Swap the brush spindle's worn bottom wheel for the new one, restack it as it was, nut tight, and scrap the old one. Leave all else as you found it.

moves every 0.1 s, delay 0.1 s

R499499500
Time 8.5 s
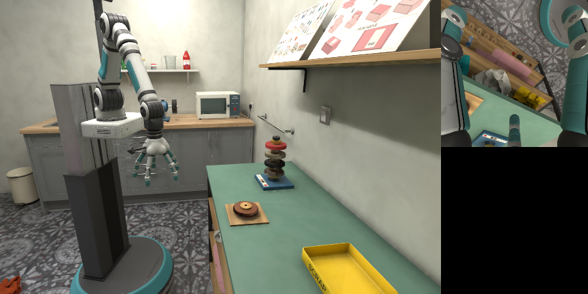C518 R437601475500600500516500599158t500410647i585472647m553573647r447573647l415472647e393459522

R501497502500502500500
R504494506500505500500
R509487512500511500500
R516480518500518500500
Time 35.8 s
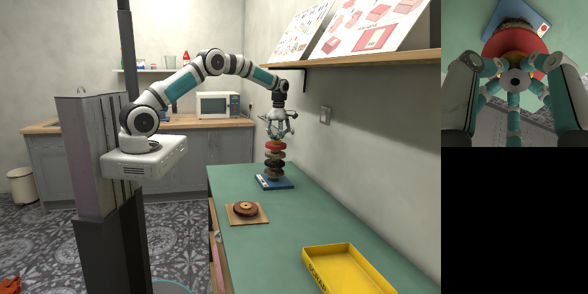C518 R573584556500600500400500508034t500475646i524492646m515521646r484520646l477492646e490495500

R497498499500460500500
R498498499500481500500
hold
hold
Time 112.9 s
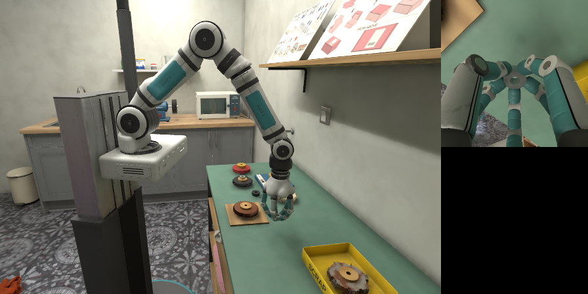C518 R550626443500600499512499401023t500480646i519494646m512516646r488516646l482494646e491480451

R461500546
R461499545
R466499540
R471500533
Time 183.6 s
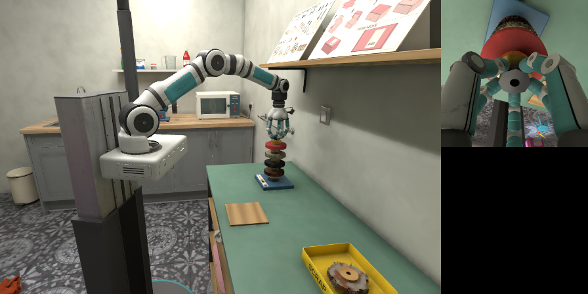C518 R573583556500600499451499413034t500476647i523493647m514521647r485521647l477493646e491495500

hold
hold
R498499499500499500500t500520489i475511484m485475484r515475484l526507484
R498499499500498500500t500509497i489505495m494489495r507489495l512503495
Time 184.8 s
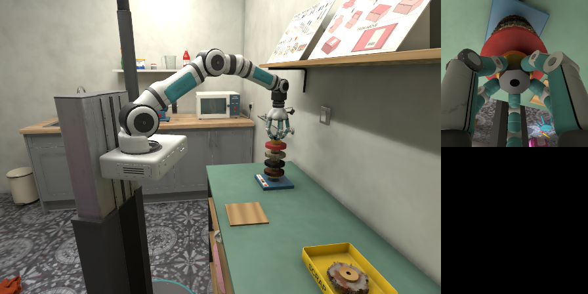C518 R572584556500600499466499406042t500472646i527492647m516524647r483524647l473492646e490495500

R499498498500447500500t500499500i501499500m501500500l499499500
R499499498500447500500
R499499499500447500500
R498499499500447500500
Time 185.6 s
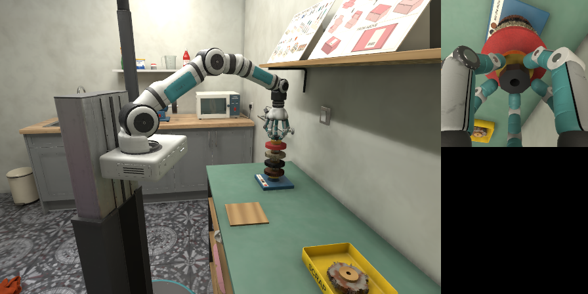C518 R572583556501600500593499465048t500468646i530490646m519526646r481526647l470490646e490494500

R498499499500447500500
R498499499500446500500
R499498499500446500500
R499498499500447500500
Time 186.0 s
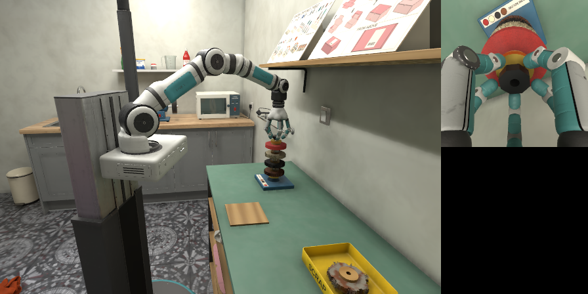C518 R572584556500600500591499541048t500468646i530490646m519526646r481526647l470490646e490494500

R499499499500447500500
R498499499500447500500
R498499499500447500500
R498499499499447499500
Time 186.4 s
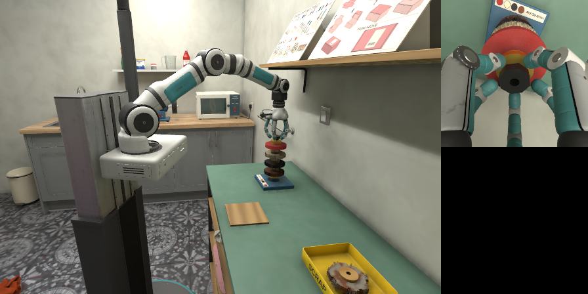C518 R572584556500600501536499593048t500468646i530490646m519526646r481526647l470490646e490495500

R499499499499447499500
R499498499500447500500
R499498499500447500500
R498499499500447500500
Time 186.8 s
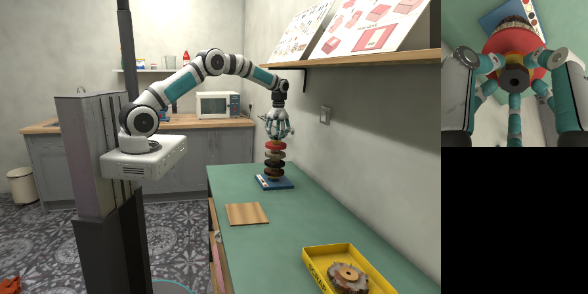C518 R572584556500600500460500592048t500468646i530490646m519526646r481526647l470490646e490495500

R498499499500447500500
R498499499500447500500
R499498499500447500500
R499498499500447499500
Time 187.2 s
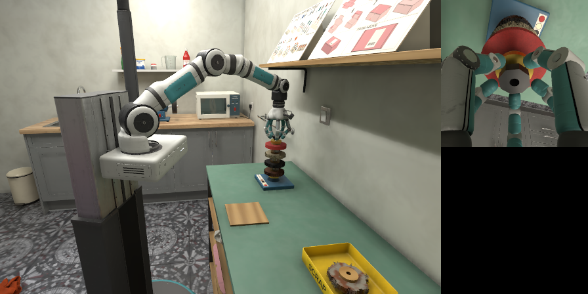C518 R572584556500600500407500537048t500468646i530490646m519526646r481526647l470490646e490495500

R499499499500447499500
R498498499500460500500
R498499499500481500500
hold
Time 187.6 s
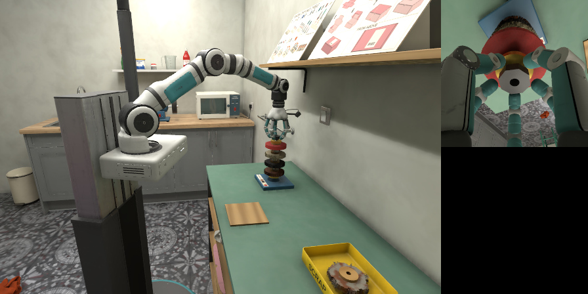C518 R572583556500600500406500467048t500468646i530490646m519526646r481526647l470490646e490495500

hold
Ri501500500l499500500
R499498499500502500500t500503500i497501500m498497500r502497500l503501500
R499498499500503500500t500504500i496502500m497496500r503496500l504501500
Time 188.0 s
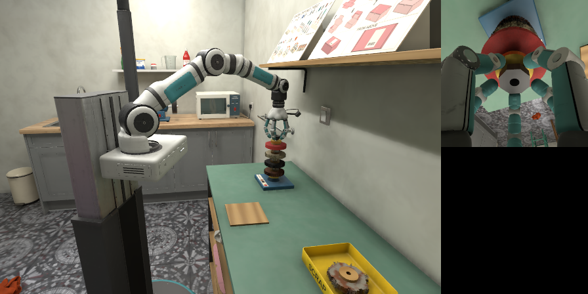C518 R572584556500600500407500464048t500468646i530490646m519526646r481526647l470490646e490495500

R499499499500503500500t500504500r503496500
R498499499500507500500t500504500i496502500m497496500r503496500l504501500
R498499499501524500500t500504500i496501500m500499500r503496500l504501500
R498499499501543500500t500499500i496501500r503496500l504502500
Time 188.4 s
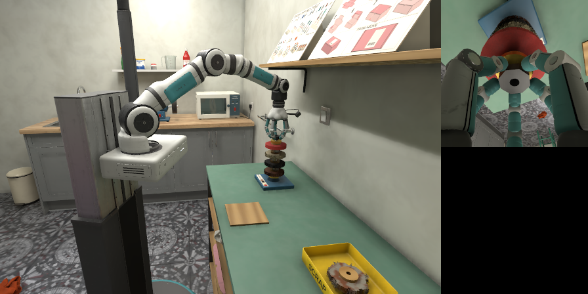C518 R572583556500600500404500473039t500473647i526492646m516522647r485522647l474491646e490495500

R499499499500552500500t500499500i500499500m500501500r499500500l504502500
R499499499500553500500t500504499i497501499m497496499r502496498l503501499
R499499499500554500500t500510496i490504495m492490495r506489494l509503495
R498499498500554500500t500514494i483507491m489485491r510484490l516504491
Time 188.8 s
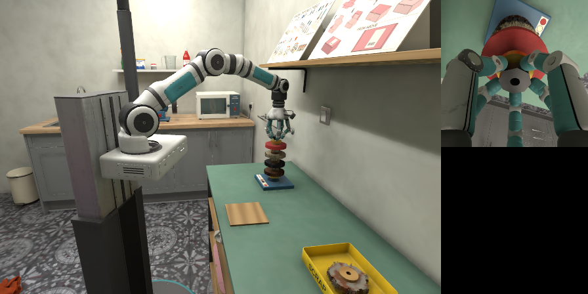C518 R573583556500600500411500546038t500473647i525491647m516522647r486522647l476493647e490495500

R498499499500554500500t500514494i482507491m489485491r511483490l517505491
R498498499500554500500
R498498499500554500500
R498498499501553500500
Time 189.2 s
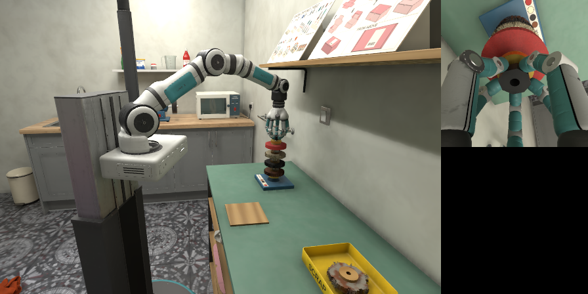C518 R573584556500600500470500595035t500474647i523491646m515521646r486521646l477493646e490495500

R498498499501553500500t500513494
R498498499500554500500
R498498499500554500500
R498498499501554500500
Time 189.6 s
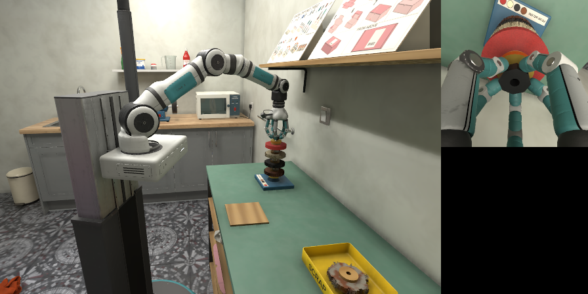C518 R572584556500600500546500589035t500474647i523491646m515521646r486521646l476493646e490495500

R498498499501553500500
R499498499500553500500
R499498500500554500500
R498498500500554500500
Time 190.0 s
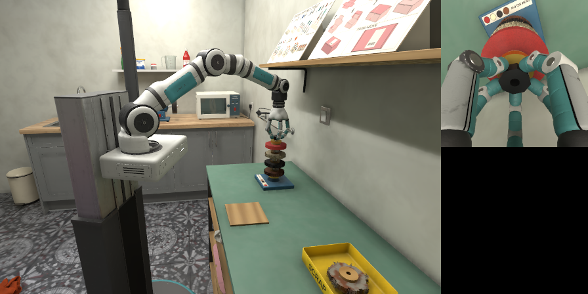C518 R572584556500600500595500530035t500474646i523491646m515521646r486521646l477493646e490495500

R498498499501554499500
R499498499500554499500
R499498499500553500500m491485492r510482491
R499498499500553500500
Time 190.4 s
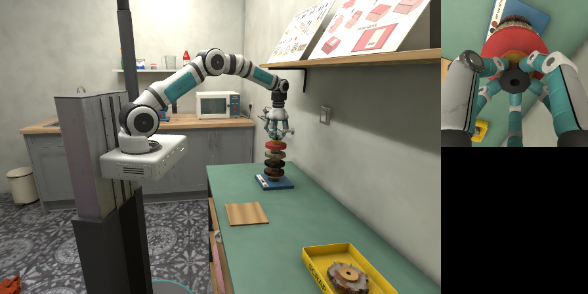C518 R572584556500600499588500453035t500474646i523491646m515521646r486521646l477493646e490495500

R499498499501554499500
R499498499500554499500
R499498499500554500500
R499498499500554500500
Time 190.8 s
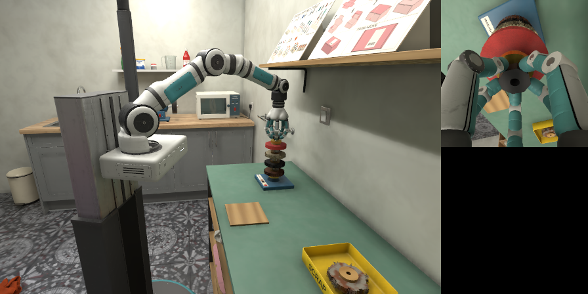C518 R572584556500600500530500404035t500474647i523491646m515521646r486521647l477493646e490495500

R499498499501554499500
R499498499500553499500
R499498499500553500500
R499498499500540500500
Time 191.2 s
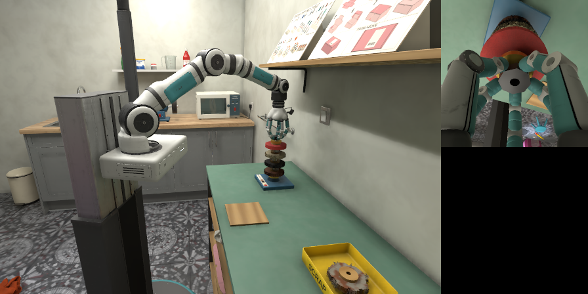C518 R572584556500600500462500407035t500474647i524491646m515521646r486521647l477493646e490495500

R499498499500519500500
Rt500514493r509482490l516504492
hold
Rt500513494i484507492m491486492r508483491l515504493
Rt500506497i492503496m496493496r504492496l507502497
R499498499500499500500t500499500i500499500m500499500r501500500l501500500
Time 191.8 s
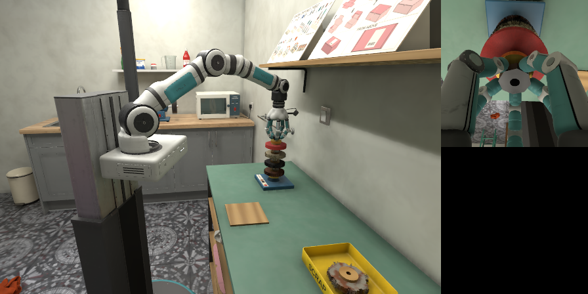C518 R572584556500600500432500427035t500474646i524491646m515521646r486521647l477493646e491495500

R499498499500497500500i501500500m501500500r500501500l499500500
R499499499501496499500m501500500
R499499499501483499500t500499500i501500500m501500500r500500499
R498499499500464500500i501499500m501501500r500501500l499500500
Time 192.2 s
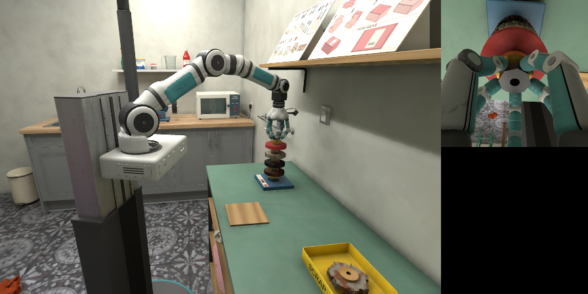C518 R573584556500600500435500424039t500472647i525491647m516523647r485523647l475493646e490495500

R498499499499451500500t500496499i503498499m503502499r498503499l496499499
R498499499500447500500t500497500i503499500m503502499r498503500
R498499499500446500500i502499500m502502500
R499498498500446500500m500501500r499501500l499500500
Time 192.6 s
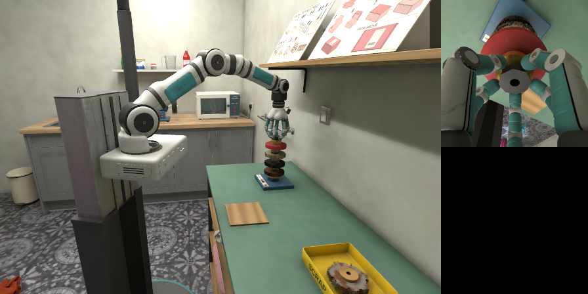C518 R572584556500600500492500400044t500469646i527490646m518524646r484525647l472492646e490495500

R499498499500446500500i501500500r498501500l499499501
R499499499500447500500i501500500
R498499499500447500500r499500500
R498499499500446500500i501501500
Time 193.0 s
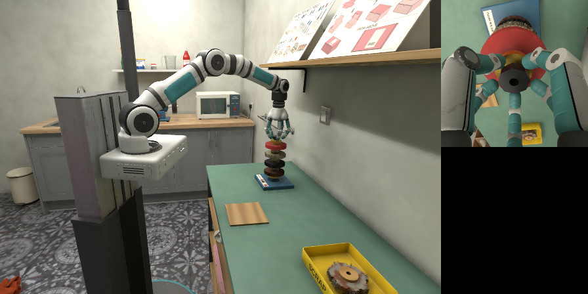C518 R573584556500600500565500424047t500469647i529490646m518525646r482526647l470491646e490495500

R498498499500446500500
R498499499500447500500
R499499499500447500500
R499499499500446500500
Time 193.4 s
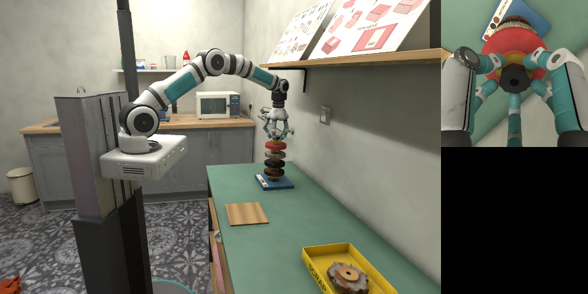C518 R572584556500600500600500492047t500469647i530491646m518525646r482526647l470490646e490495500

R499498499500446499500
R498498499500447499500
R498498499500447500500
R499499499500446500500
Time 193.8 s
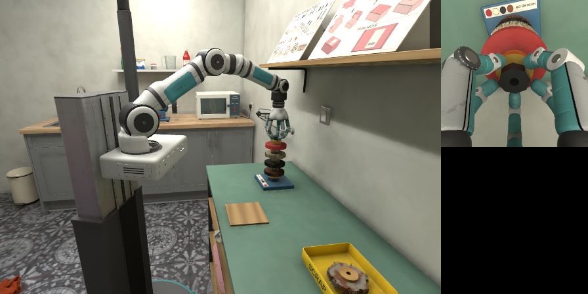C518 R572584556501600500576499565047t500469647i530491646m518525646r482526647l470490646e490494500

R499499499500446500500
R498499499500447500500
R498499499500447500500
R499499499500447499500
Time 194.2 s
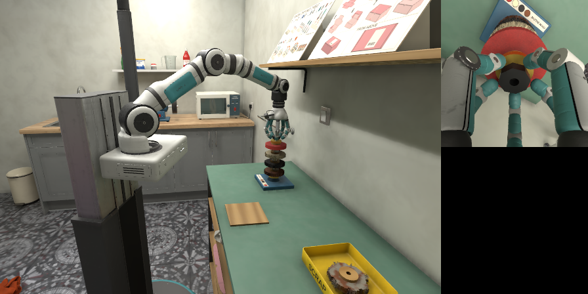C518 R572584556500600500507500600047t500469647i530491646m518525646r482526647l470490646e490495500

R499498499500446499500
R499498499499446500500
R498498499499447500500
R498499499500447500500
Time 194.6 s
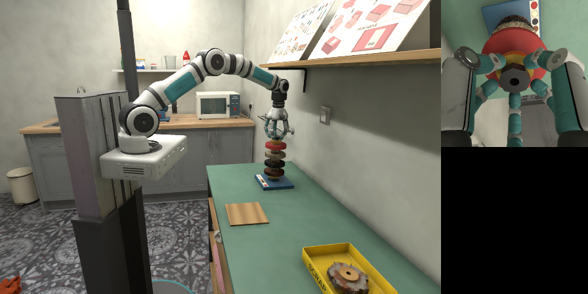C518 R572584556500600500434500576047t500469647i530491646m518525646r482526647l470490646e490495500

R498499499500446500500
R499499498500446500500
R499499499500447500500
R499498499500453500500
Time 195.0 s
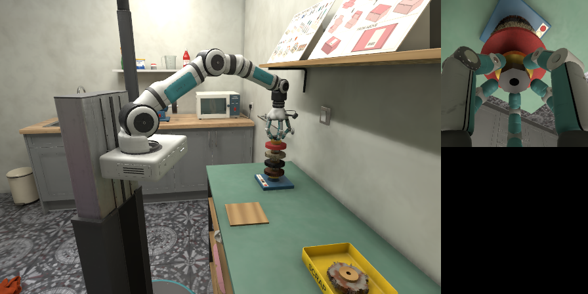C518 R572584556500600500400500507047t500469647i530491646m518525646r482526647l470490646e490495500

R498498499500473499500
R498499499501491499500
hold
hold
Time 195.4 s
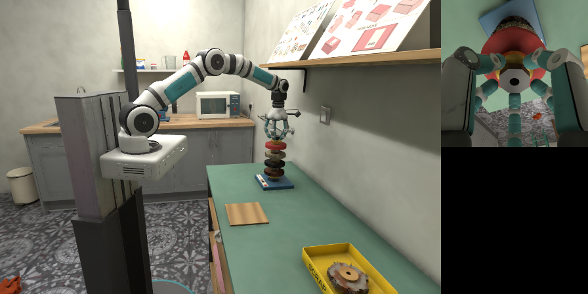C518 R572584556501600500407500464047t500469647i530491646m518525646r482526647l470490646e490494500

R499498499500501500500t500503500i498500500m499498500r501497500l502501500
R499498499500503500500t500505500i496501500m498496500r503495500l505501500
R499499499500504500500t500505500i496501500
R499499499500507500500t500505500i496501500m498496500r504495500l505501500
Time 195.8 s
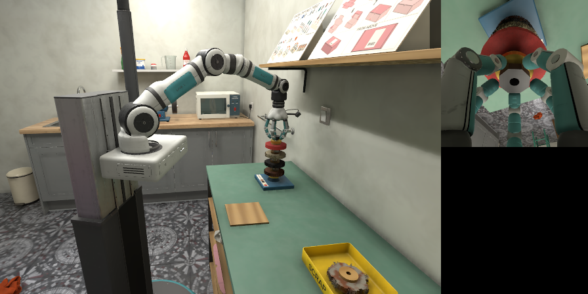C518 R572584556500600500406500465043t500471647i528491646m517524646r483524647l472491647e490494500

R499499499500524500500t500505500i496501500m497497500r504495500l502501500
R499499499500543500500t500500499i495502500m500501500r501499500l500500499
R498499499500552500500t500503498i497501498m497497498r503495497l504501498
R498499499500553500500t500508496i491503495m493491495r507489494l511503495
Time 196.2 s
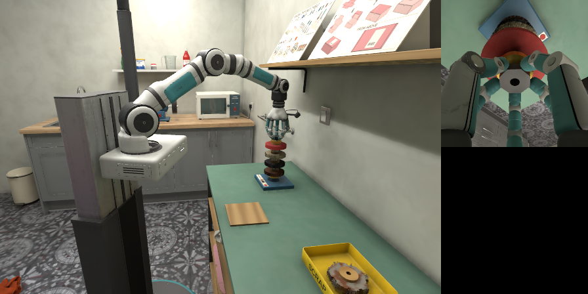C518 R573584556500600500400500499037t500474647i525492647m517522647r485522648l474492647e490495500

R498499499500553500500t500513495i485505492m489486492r511484491l517505493
R499499499500554500500t500515493i483506491m488485491r511483489l518506491
R499498499500554500500r511483490l517506492
R498498499500554500500
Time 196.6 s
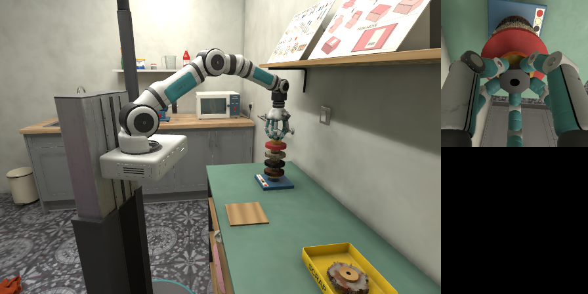C518 R573584556500600500429500570035t500475646i524492646m517520646r486520647l476492646e490495500

R498498499501553500500t500513494m487486491
R498498499501553500500
R498498499500554500500
R499498499500554500500
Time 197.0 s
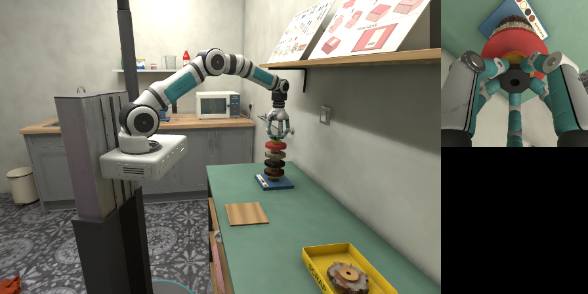C518 R572584556500600500499500600034t500475646i524492646m517520646r486520647l476492646e490495500

R499498499500554500500
R499498499500554500500
R499498500500553500500
R499498500501553500500
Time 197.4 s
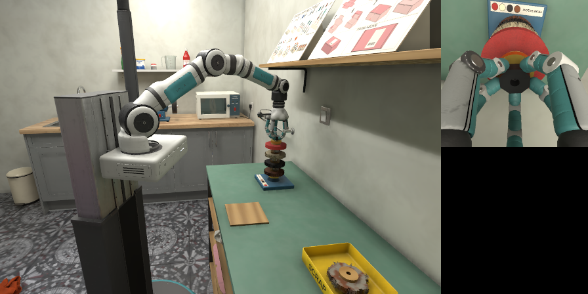C518 R572584556500600500570500571034t500475646i524492646m517520646r486520647l476492646e491495500

R499498499501554499500
R499498499500554499500
R499498499500553500500l516507492
R499498499501553500500
